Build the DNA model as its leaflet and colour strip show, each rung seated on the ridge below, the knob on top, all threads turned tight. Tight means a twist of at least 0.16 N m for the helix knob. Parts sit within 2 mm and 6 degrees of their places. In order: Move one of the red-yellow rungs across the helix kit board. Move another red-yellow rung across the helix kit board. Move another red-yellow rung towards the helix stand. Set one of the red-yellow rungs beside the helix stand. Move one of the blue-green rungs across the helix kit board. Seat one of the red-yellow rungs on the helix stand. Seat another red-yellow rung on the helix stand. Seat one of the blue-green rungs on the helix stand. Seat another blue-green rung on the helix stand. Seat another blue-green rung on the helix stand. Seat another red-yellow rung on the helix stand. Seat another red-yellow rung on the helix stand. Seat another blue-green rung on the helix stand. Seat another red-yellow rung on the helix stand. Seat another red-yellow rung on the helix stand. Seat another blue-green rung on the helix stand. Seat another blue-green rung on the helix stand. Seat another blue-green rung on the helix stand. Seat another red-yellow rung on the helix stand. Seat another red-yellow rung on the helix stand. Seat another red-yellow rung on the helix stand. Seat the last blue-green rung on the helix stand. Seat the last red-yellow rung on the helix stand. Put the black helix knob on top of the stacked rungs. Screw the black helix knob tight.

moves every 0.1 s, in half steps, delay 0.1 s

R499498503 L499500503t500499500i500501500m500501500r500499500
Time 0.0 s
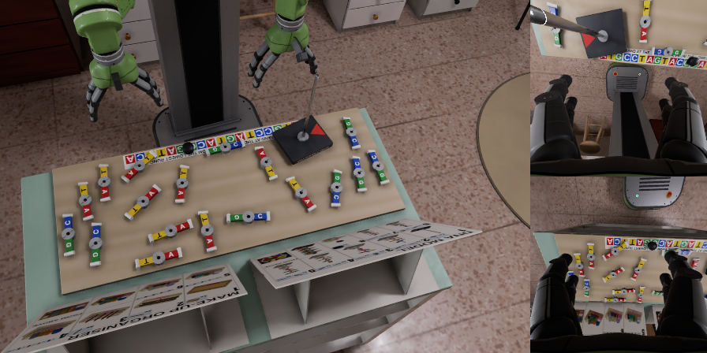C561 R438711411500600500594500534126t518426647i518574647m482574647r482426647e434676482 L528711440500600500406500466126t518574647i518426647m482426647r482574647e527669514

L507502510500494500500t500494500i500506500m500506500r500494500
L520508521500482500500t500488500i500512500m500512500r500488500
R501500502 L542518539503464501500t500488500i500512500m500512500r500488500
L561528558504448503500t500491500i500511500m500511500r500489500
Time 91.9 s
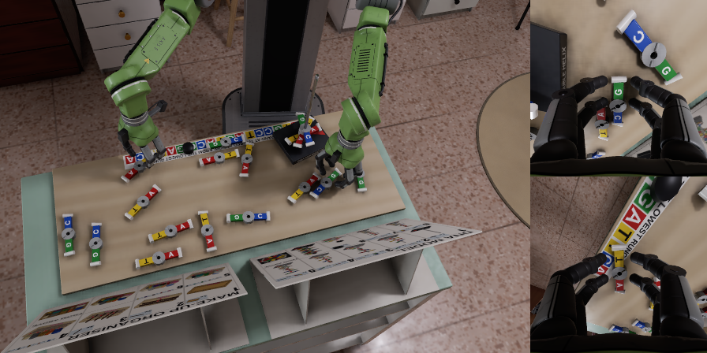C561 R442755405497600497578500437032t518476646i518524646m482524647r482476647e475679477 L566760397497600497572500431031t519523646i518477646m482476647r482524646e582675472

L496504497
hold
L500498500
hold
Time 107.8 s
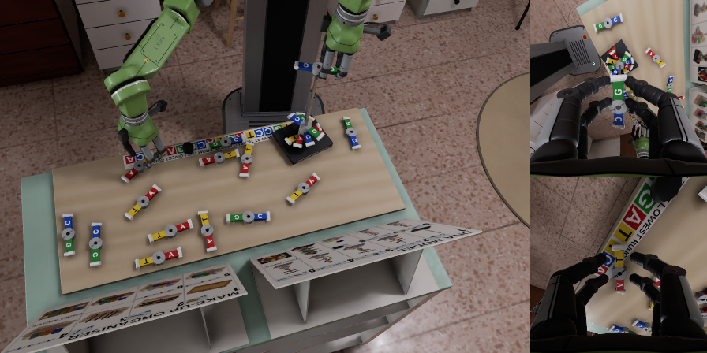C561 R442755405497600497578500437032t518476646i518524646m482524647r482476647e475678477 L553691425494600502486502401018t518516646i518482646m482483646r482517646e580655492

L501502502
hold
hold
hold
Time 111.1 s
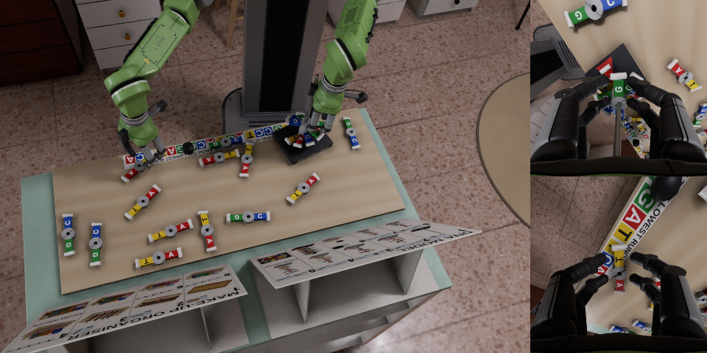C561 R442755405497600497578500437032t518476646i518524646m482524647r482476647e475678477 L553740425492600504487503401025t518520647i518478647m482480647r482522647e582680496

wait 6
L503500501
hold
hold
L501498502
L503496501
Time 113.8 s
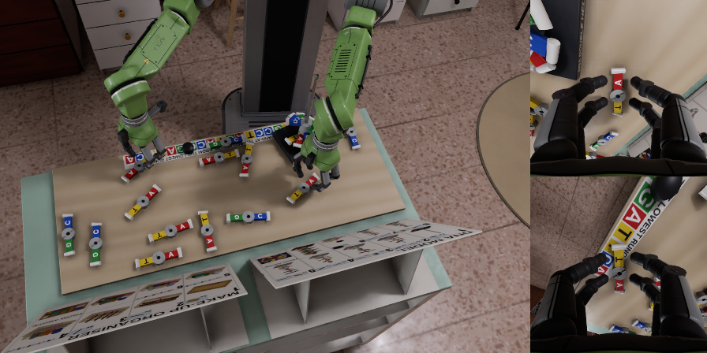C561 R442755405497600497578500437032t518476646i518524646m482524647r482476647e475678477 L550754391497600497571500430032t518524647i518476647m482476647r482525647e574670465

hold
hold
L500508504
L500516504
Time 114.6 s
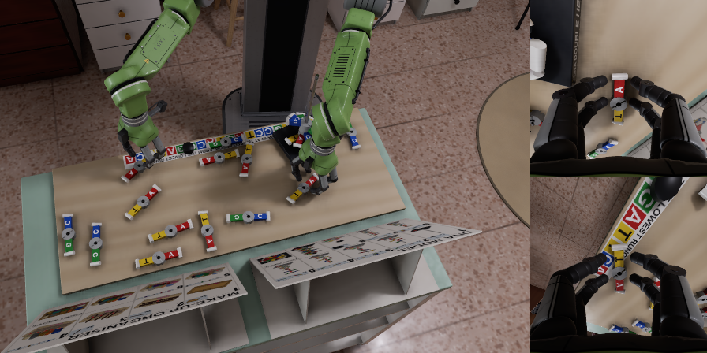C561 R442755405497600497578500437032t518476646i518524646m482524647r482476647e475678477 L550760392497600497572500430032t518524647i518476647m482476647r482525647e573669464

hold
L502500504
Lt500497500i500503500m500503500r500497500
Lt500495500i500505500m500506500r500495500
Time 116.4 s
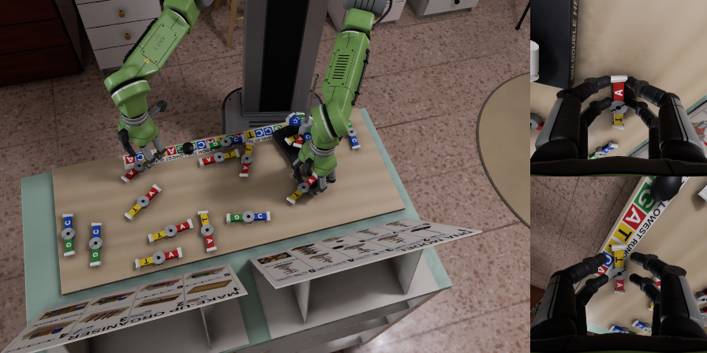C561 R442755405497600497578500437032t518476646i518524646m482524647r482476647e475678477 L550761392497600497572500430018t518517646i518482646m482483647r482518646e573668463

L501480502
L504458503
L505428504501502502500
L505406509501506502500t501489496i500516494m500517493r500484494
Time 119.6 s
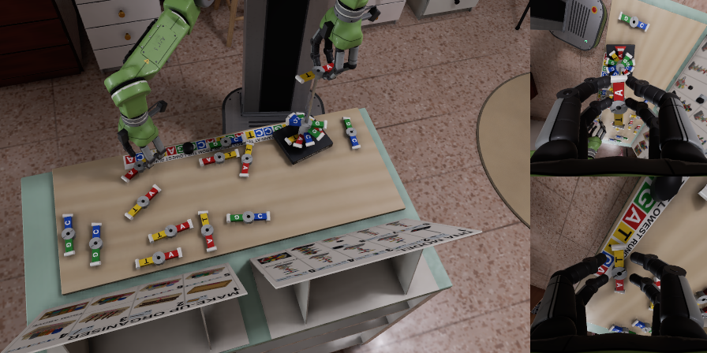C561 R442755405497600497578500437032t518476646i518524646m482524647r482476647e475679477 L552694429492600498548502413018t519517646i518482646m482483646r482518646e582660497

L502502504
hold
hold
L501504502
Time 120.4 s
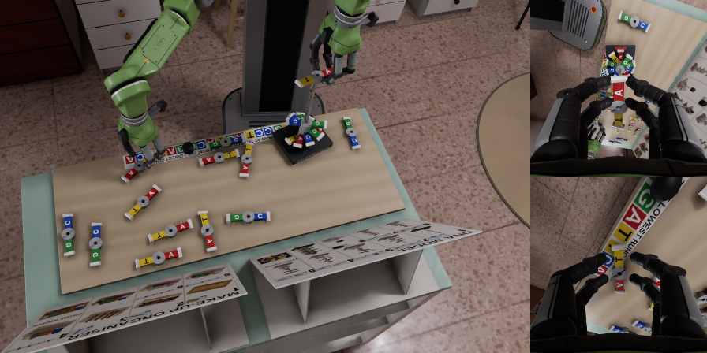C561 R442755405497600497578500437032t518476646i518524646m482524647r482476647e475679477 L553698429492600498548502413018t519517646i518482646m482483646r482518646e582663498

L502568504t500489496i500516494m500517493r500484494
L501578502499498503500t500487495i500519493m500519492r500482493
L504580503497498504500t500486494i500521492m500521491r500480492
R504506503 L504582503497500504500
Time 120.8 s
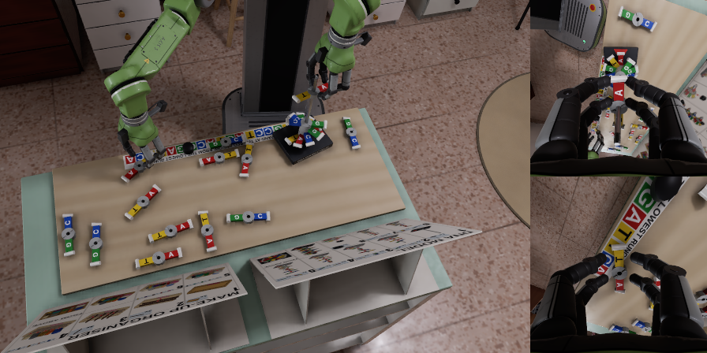C561 R442755405497600497578500437032t518476646i518524646m482524647r482476647e475679477 L552713429492600499549503413018t518517646i518482646m482484646r482518646e583670499

R504514503 L502580504
R502522504 L501578502
R501522502 L501572502
R501518502 L502556504
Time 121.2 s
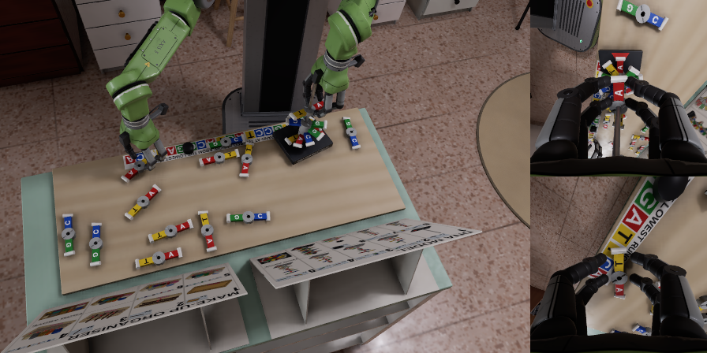C561 R443759405497600497578500437032t518476646i518524646m482524647r482476647e475679476 L552730429491600498549503413018t518517646i518483646m482484646r482517646e584679502

R501512502 L502534504
L502514504
Lt500491496i500514494m500515494r500487495
Ri500500501
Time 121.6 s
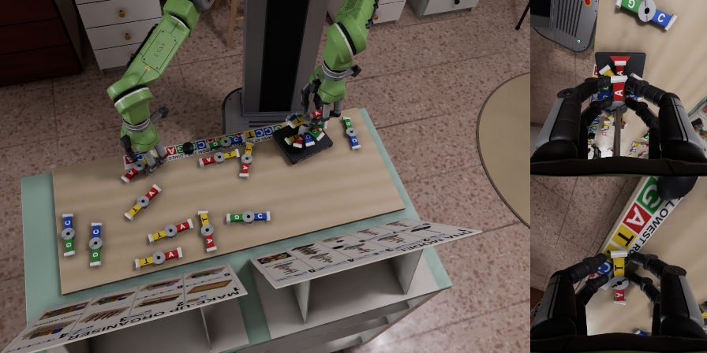C561 R443761405497600497578500437032t518476646i518524646m482524647r482476647e475679476 L552736429491600498549503413018t518517646i518483646m482484646r482517646e584681503

Rt500502501i500499501m500497500r500504500 L501500502t500493497i500511496m500511496r500490497
Rt500504501i500496501m500495500r500506500 Lt500497499i500504499m500504499r500496499
Ri500495500m500495500 Lt501500500i500499500m500499500r500499500
Rt500506500i500495500m500495500r500506500 Lt500501500i500499500m500499500r500501500
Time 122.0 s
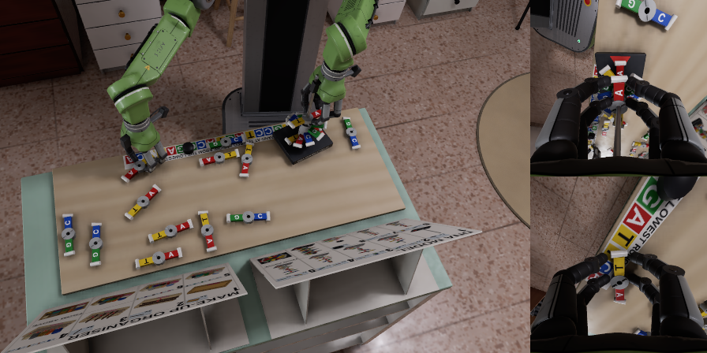C561 R443761405497600497578500437029t518478647i518523647m482521647r482480647e475679476 L552737429491600498549503413020t518518646i518482646m482483647r482518646e584681503

R501500502t500506500i500494500m500495500r500506500 Lt500502500i500498500m500499500r500501500
Rt500506500i500495500m500499500r500501500 Lt500502500i500498500m500498500r500502500
Rt500501500i500498500 Lt500505500i500495500m500494500r500505500
Rt500506498i500491497m500490497r500511496 Lt500504500i500496500
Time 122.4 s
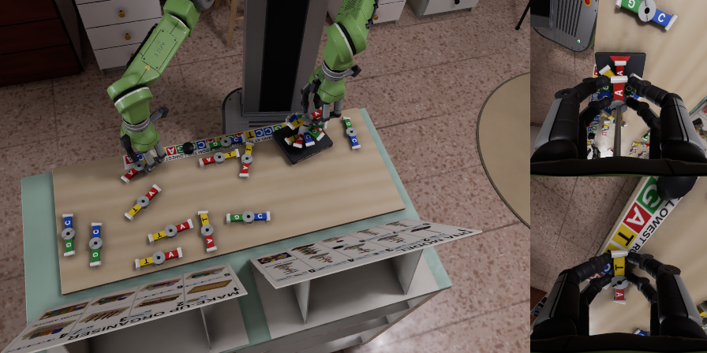C561 R442761405497600497578500437020t518483648i518519647m482520647r482481648e475679476 L552737429491600498549503413024t518520646i518479646m482481647r482520647e584681503

Rt500511495i500483493m500481493r500520492 Lr500503500
Rt500516493i500477490m500476490r500525489
Ri500479491
Rr500523490
Rt501514494
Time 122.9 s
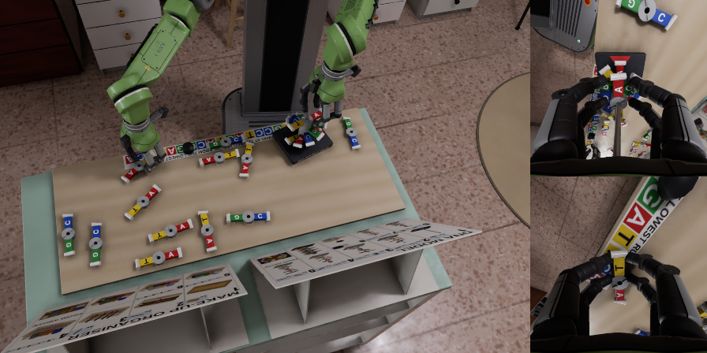C561 R442761405497600497578500437017t518485646i518518646m482519647r482483647e474679476 L552737429491600498549503413031t518524646i518476646m482475647r482524647e584681503

Rt501510496i500486495m500483494r500516494
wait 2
R501480502 L511484508
R504456503500502500500 L526470515500504500500t500501500
R509422504500506500500 L554468528499520498500
R518400508498510501500t501511495i500483493m500481492r500519492 L578478544500536496500
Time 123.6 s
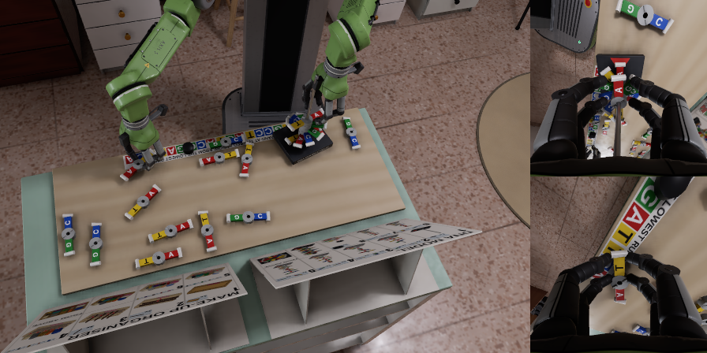C561 R442757405497600497578500437017t518484646i518518646m482519647r482483647e475679477 L555734430491600498548502412032t518524646i518476646m482475647r482524647e585681504

R535392510498508501500t501513494i500481492m500479491r500521491 L593492559500528496500
R554396512500502500500t500514494i500479491m500477490r500523490 L598502567500512496500
R571406509500492500500 L596510573500496496500
R583416507500484500500 L595512574500486496500
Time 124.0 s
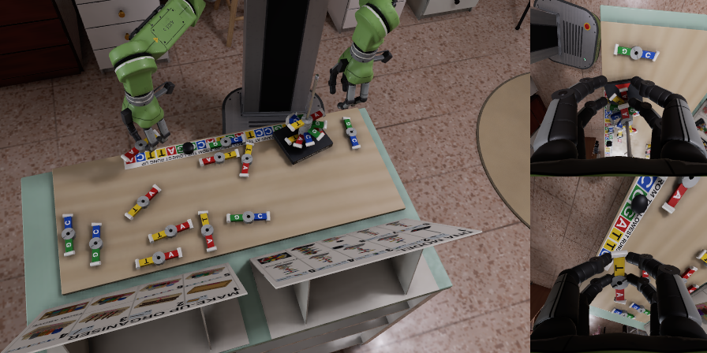C561 R449736407496600495575499433017t518485646i518518646m482519647r482483647e479678482 L572731441493600498532501405032t518524646i518476646m482475647r482524647e590680517

R592426507502478499500t501514494 L589514572503480496500
R597432507502472499500 L580512568503478496500
R601440507502468499500 L557510551500482496500
R604446507502466499500 L536508533501488497500
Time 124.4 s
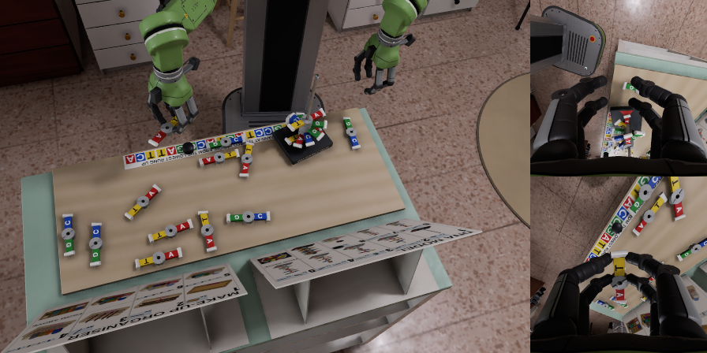C561 R467720408497600494584499445017t518485646i518517646m482519647r482483647e486675485 L591733456494600498543500410032t518524646i518476646m482475647r482524647e590679534

R606448506502464499500 L518504517501492497500
R608448505500462500500 L509502509
R608450505500462500500
R607450508502462499500
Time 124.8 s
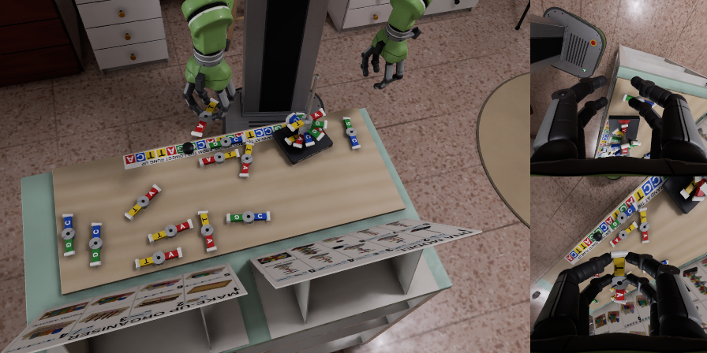C561 R489709409498600493595500468017t518485646i518517646m482519647r482483647e492671487 L596735460496600497549500413032t518524646i518476646m482475647r482524647e589679538

R607448508501464497500
R607450508499464498500t501512495i500482493m500479492r500520492
R607452513499468498500t501514494i500480491m500477490r500522490
R607452517499474498500t501512495i500483493m500480492r500520492
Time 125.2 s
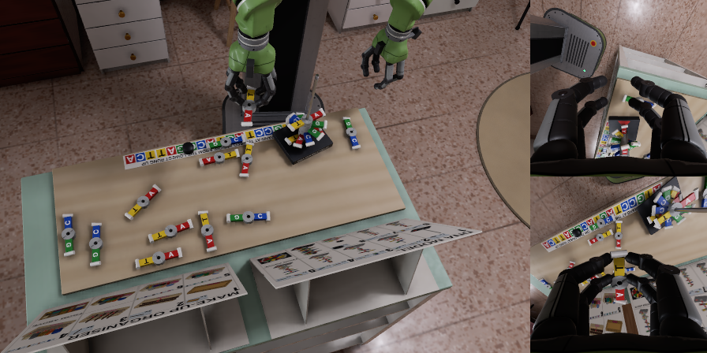C561 R509700411499600493600500491017t518485646i518517646m482519647r482483647e498665486 L596735460496600498549500413032t518524646i518476646m482475647r482524647e589679538

R606456524t500510496i500485494m500482493r500518493
R604462532499500498500t500512495i500483493m500480492r500520492
R596472551499522498500t500510497i500486495m500483494r500516494
R585482565499544498500t501510496i500484494m500482493r500517493
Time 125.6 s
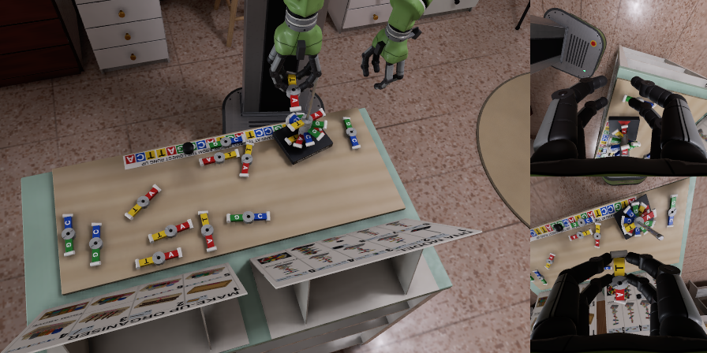C561 R534690416500600492600500505017t518485646i518518646m482519647r482483647e506659485 L596735460496600498549500413032t518524646i518476646m482475647r482524647e589679538

R562498569499558498500t501512495i500482493m500480492r500520492
R540508560499558498500t501514494i500480492m500478491r500522491
R519518540502542499500m500477490r500523490
R506524519502522499500
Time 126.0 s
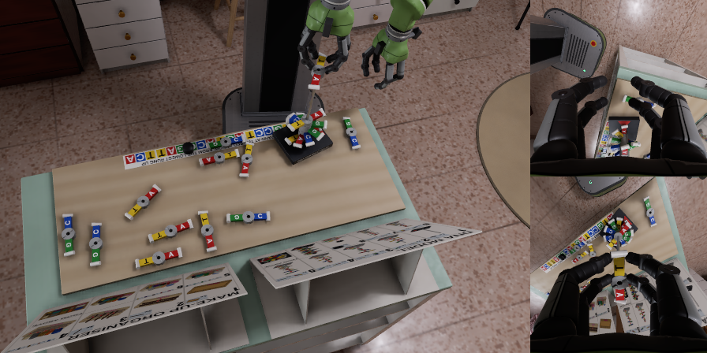C561 R548689429498600491595499469017t518485646i518517646m482519647r482483647e509659492 L596735460496600498549500413032t518524646i518476646m482475647r482524647e589679538

R499520507
Rt500510496i500486495m500483494r500516494
R498502501
hold
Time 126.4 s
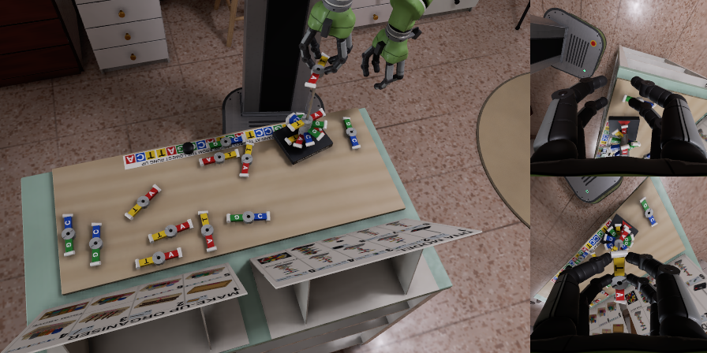C561 R549692431497600492591499460017t518485646i518518646m482519647r482483647e509661493 L596735460496600498549500413032t518524646i518476646m482475647r482524647e589679538

hold
hold
hold
hold
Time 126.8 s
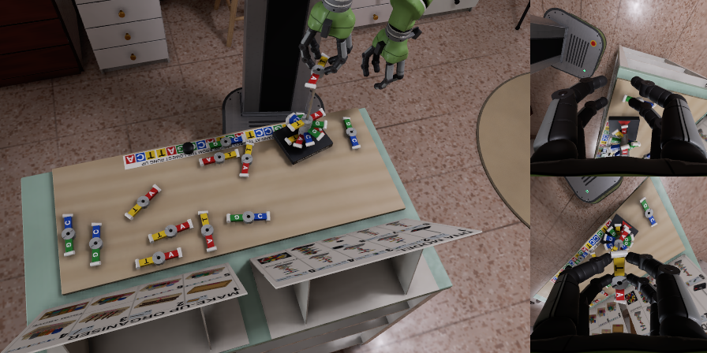C561 R549692431497600492592499460017t518484646i518518646m482519647r482483647e509662493 L596735460496600498549500413032t518524646i518476646m482475647r482524647e589679538

hold
R496500502 L496498502
hold
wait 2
R500500504499500503500
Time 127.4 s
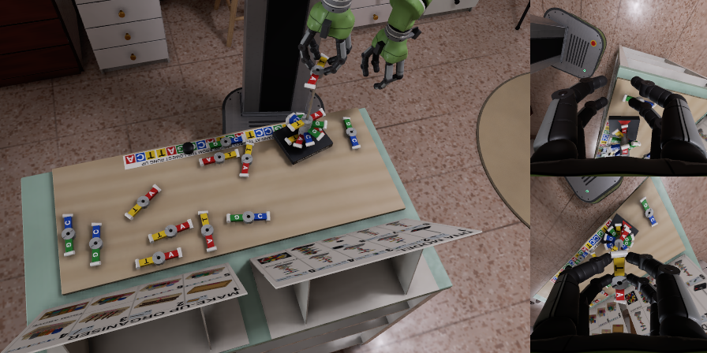C561 R548693431497600492592499460017t518484646i518518646m482519647r482483647e509662493 L596735460496600498549500413032t518524646i518476646m482475647r482524647e589679538

R500504504e500494504 Le500502500
R500508504e500500504
R499510503e499504503
R499508503e501504502
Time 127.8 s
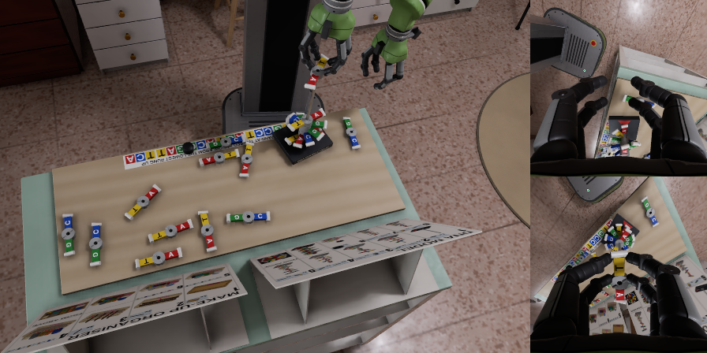C561 R549694431496600492592500460017t518484646i518518646m482519647r482483647e509661494 L596735460496600498549500413032t518524646i518476646m482475647r482524647e589680538

hold
hold
hold
R497504504
R497512504
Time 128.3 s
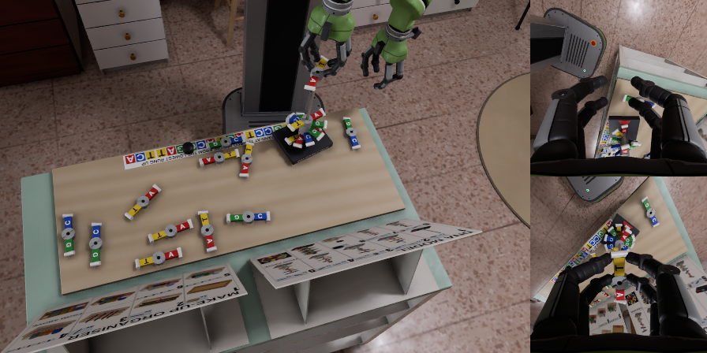C561 R549695431496600492592500460017t518484646i518518646m482519647r482483647e509662494 L596735460496600498549500413032t518524646i518476646m482475647r482524647e589680538

R497522504
R497530504t501511496i499483494m499480492r499518493e497512506
R499546503t501513495i499481493m499478491r499520492e496516509
R496570502t501514494i499479491m499477490r499523490e491526512
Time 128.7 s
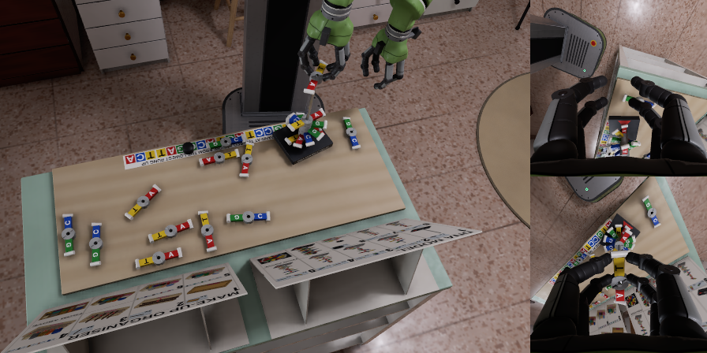C561 R549700431496600491592500460017t518484646i518518646m482519646r482484647e509664495 L596735460496600498549500413032t518524646i518476646m482475647r482524647e589679538

R496576502498502501500m499476490r499522491e492540511 Le500502500
R497576504m499477490r499522491 L498498501
R497576504i499480492m499477490r499522491
R497576504497500499500
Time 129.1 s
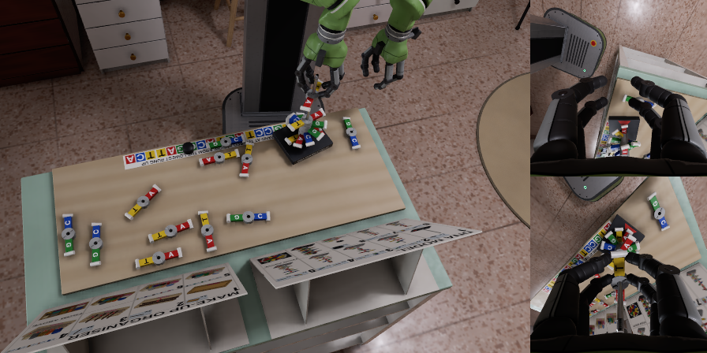C561 R549716431495599491591501459017t518485646i518517646m482519646r482484647e507671497 L596735460496600498549500413032t518524646i518476646m482475647r482524647e589680538

R497574504
R496568502
R496552502
R499532503t501511496i499484494m499482493r499517494
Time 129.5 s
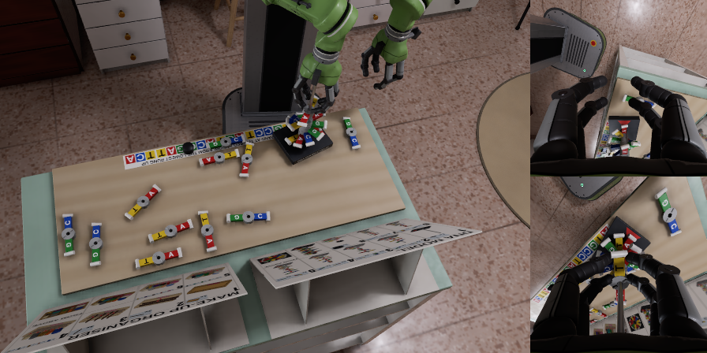C561 R549731431495599491592501460017t518485646i518517646m482519646r482484647e506679498 L596735460496600498549500413032t518524646i518476646m482475647r482524647e589680538

R497514504t500504498i500495498m500494498r500506498
Rt500499500i500501500m500501500r500499500
Rt500499500i500501500m500501500
Rt500498500i500501500m500501500r500498500
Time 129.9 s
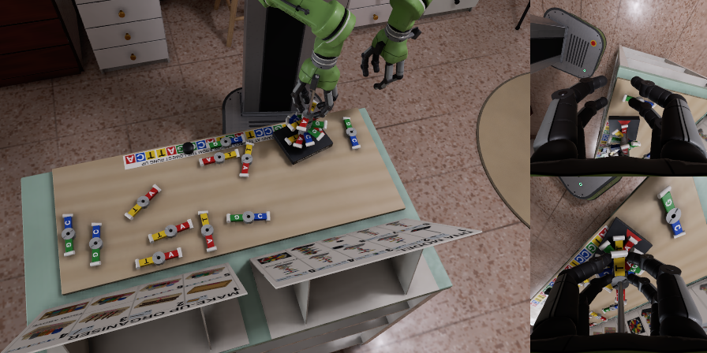C561 R549734431495599490592500460020t518483646i518519646m482521647r482483647e506681499 L596735460496600498549500413032t518524646i518476646m482475647r482524647e589680538

Rt500498500i500502500m500501500r500498500
Rt500494500i500505500m500505500r500493500
Rt500494500i500506500r500494500
Ri500503500
